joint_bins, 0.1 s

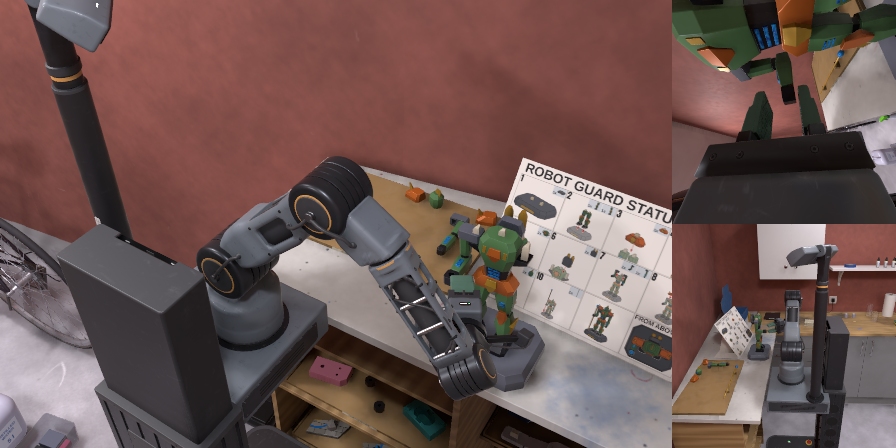R joints 91 37 104 64 104 123, 219 -370 219, 87 48 -8, -6 -7 -100, 34. Torso joints 580. Base. Camera -615 -714 1121, 62 45 -64, 56 -83 -4

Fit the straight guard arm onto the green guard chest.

126 110 137 120 119 131 92 128 128 128 128
